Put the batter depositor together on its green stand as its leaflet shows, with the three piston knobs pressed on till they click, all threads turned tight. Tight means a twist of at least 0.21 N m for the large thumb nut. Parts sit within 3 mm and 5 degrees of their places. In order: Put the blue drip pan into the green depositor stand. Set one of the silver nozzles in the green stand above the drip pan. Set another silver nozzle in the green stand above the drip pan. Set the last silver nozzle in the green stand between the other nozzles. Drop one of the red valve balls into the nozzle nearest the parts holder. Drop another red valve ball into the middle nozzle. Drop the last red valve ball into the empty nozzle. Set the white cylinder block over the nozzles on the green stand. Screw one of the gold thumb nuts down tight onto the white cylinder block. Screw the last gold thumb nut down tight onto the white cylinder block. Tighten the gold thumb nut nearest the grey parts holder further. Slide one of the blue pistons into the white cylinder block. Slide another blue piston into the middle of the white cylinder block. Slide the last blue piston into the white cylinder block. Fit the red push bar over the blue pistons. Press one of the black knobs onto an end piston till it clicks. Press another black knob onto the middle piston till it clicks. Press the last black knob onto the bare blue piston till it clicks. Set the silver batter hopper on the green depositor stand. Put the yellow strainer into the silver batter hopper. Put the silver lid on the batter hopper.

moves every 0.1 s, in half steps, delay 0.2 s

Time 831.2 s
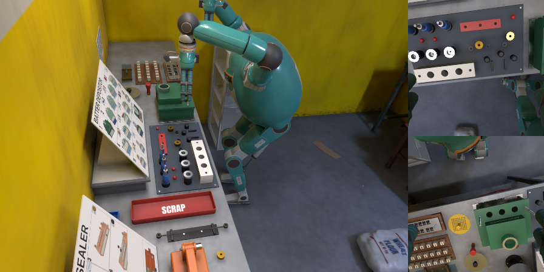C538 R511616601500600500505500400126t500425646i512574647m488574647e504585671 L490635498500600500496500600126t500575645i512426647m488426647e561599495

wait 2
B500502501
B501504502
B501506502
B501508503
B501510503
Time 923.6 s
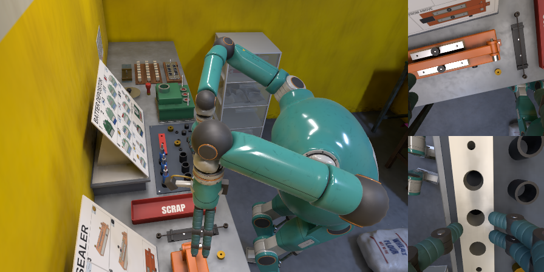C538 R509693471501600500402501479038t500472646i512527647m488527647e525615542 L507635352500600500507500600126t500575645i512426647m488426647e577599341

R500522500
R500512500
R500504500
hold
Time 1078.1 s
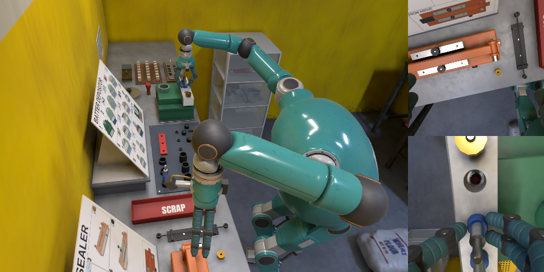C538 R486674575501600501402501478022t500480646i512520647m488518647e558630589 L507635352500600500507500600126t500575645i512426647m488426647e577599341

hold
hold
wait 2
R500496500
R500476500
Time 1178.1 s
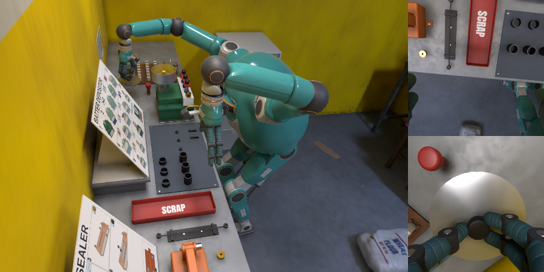C538 R413677600500600500454500411015t500484645i512516647m488516647e472628646 L510636418500600500474500597126t500575645i512426647m488426647e580599431

R561394460e512452492
R571402453e512458492
R578412449e510462491
R584420444e515450486
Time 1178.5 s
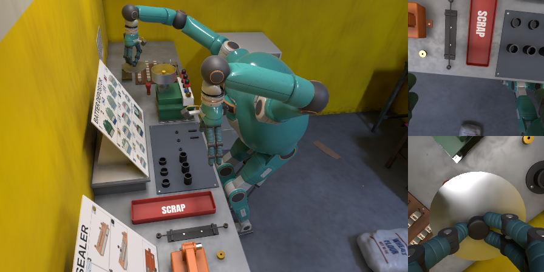C538 R426654592499600500454500411015t500484645i512516647m488516647e474618645 L510636418500600500474500597126t500575645i512426647m488426647e580599431

R589430440e518446484
R592444440e519448482
R590458441e515458484
R580476448e508472485
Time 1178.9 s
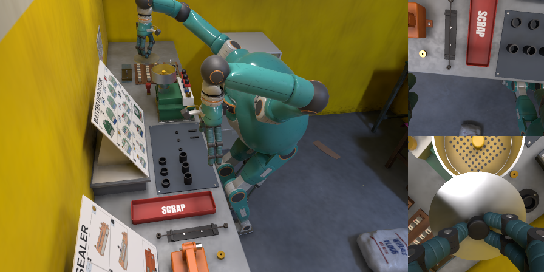C538 R445638580499600500454500411015t500484645i512516647m488516647e478607642 L510636418500600500474500597126t500575645i512426647m488426647e580599431

R565496459
R545516472
R525528483
R510526491
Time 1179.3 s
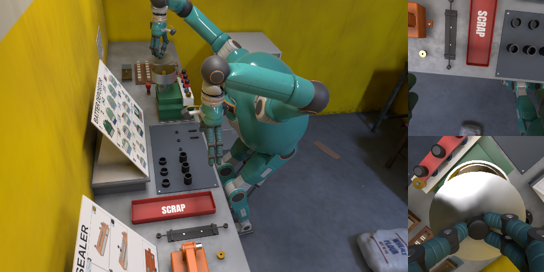C538 R461638571500600501454500411015t500484645i512516647m488516647e479603639 L510636418500600500474500597126t500575645i512426647m488426647e580599431

R503512497
hold
hold
R500500500
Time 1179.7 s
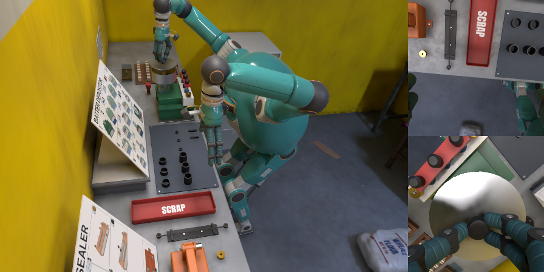C538 R461640570500600500454500411015t500484645i512516647m488516647e478604639 L510636418500600500474500597126t500575645i512426647m488426647e580599431

R501504501499500501500
R503508503497500503500
R501510501
R500510500
R500510500
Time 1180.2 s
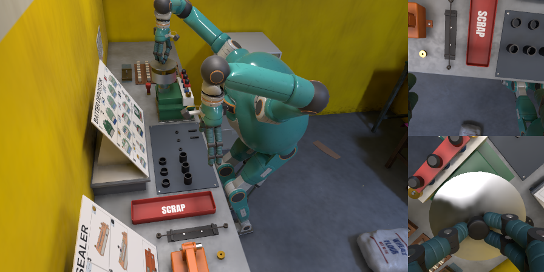C538 R462642570499600499454499411015t500484645i512516647m488516647e479605641 L510636418500600500474500597126t500575645i512426647m488426647e580599431

R500508500
R500508500
R500510500
R500510500
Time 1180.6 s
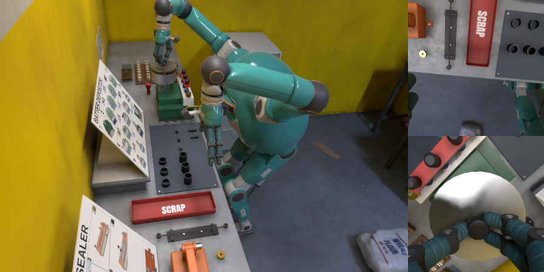C538 R461644570499600499454499411015t500484645i512516647m488516647e479606641 L510636418500600500474500597126t500575645i512426647m488426647e580599431

R500510500
R500510500
R500508500
R500506500
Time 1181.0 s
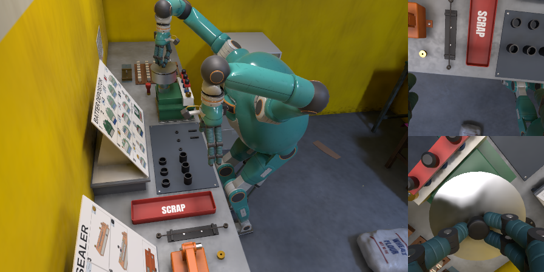C538 R462646570499600499454499411015t500484645i512516647m488516647e478607642 L510636418500600500474500597126t500575645i512426647m488426647e580599431

R500506500
R500506500
R500500500
hold
